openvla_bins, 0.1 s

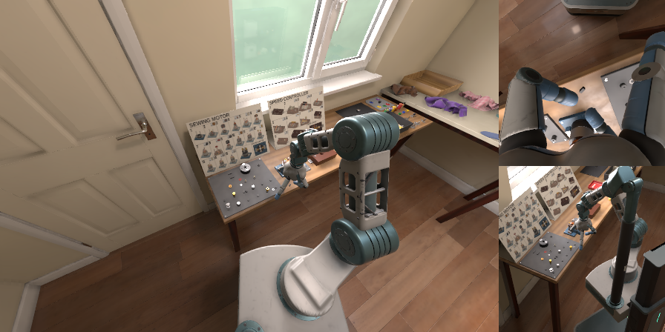R 217 85 866, 5 60 80, -74 -52 43, 22, tips 0 -21 127, 124 0 138, 0 20 127, -124 0 138. Base. Head -1 50. Camera 1495, 0 -64 -77

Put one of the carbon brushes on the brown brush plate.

128 129 129 130 127 124 35 128 128 128 128 128 128 128 128 128 128 128 128 128 128 128 128 128
